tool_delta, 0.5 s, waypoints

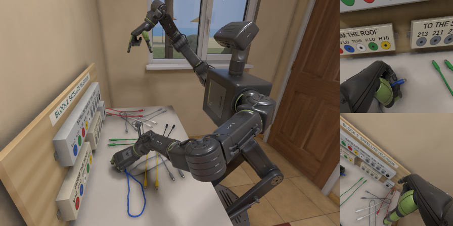R -155 117 955, 0 100 0, -98 0 -21, 72, tips 15 -12 123, 15 105 124, 6 44 75, -10 40 66, -21 39 60. L -206 569 605, -24 87 43, 88 0 48, 2, tips 18 -33 107, 19 -56 108, 6 -44 68, -10 -40 60, -21 -39 55. Base. Camera 574, 1 45 89, 100 -3 0

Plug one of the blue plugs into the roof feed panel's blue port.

R500501500t500500500i500500500m500500500r500501500l501500500 L507501484500501496498t502480488i504515490m500499495r500499496l500499497
